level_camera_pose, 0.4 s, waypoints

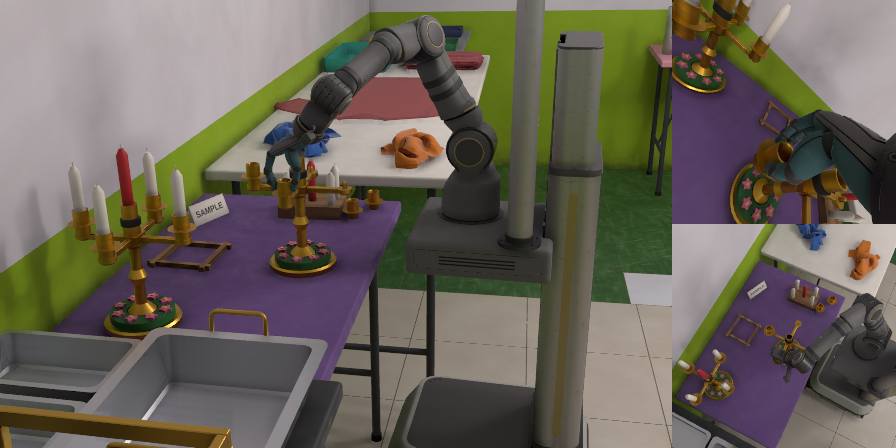R -122 521 1568, -1 100 1, -88 -1 47, 27, tips 12 20 104, 20 59 105, 5 61 105. Camera 1460, -1 36 93, 100 4 0
R469630642499600501412499547027t500500500i500500500m500500500

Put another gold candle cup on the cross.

R469630642499600501412499547036t501494500i500505500m500503500
